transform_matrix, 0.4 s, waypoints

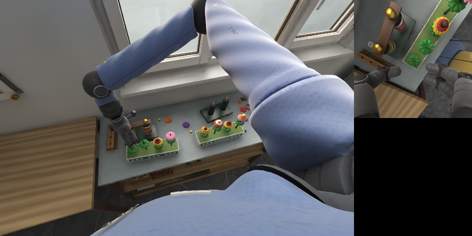R 539 136 960, 1 1 -100, -91 -42 -1, 52, tips 0 -38 162, 15 37 164, -15 36 163. Base. Head -15 55. Camera 127 -20 1652, 55 -15 -82, -26 -97 0
matrix: 0.421 -0.907 0.007 0.539 -0.907 -0.421 0.009 0.136 -0.006 -0.010 -1.000 0.960; gripper: 0.052; thumb: 0.000 -0.038 0.162; index: 0.015 0.037 0.164; middle: -0.015 0.036 0.163
base: 0.000 0.000 0.000
head: -0.262 0.960

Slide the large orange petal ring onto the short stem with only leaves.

matrix: 0.421 -0.907 0.001 0.638 -0.907 -0.421 0.006 0.014 -0.005 -0.004 -1.000 0.978
head: -0.260 0.959
